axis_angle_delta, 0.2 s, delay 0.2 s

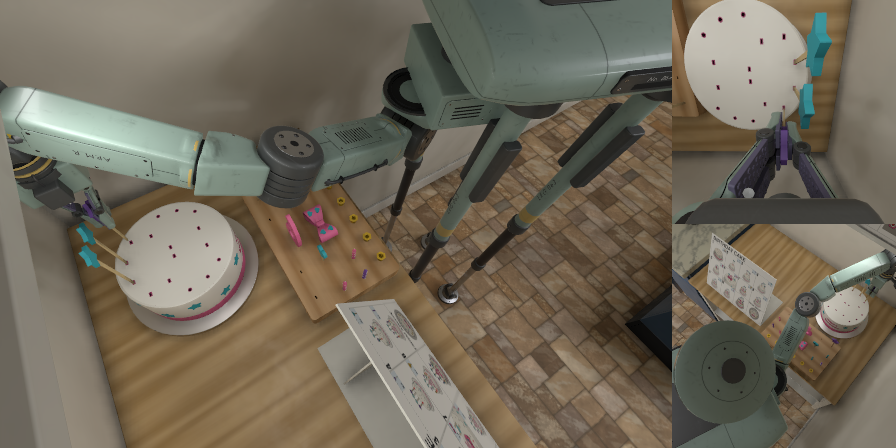R 825 162 1076, 0 1 -100, 92 39 0, 4. Base. Camera 473 509 1591, -8 -46 -88, -99 16 1

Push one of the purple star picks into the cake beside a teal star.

position: 0.0 0.0 -0.9; gripper: 0.0
